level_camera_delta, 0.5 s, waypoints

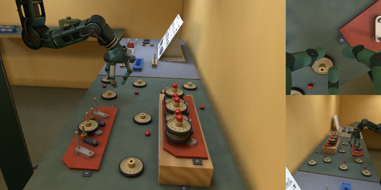R -102 383 861, 0 100 -1, -95 -1 -32, 32, tips 0 -24 152, 21 12 152, -21 12 152. Base. Camera 500, 1 46 89, 100 -2 0

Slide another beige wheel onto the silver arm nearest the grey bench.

R568513660501472500499t500500500i499500500m500500500
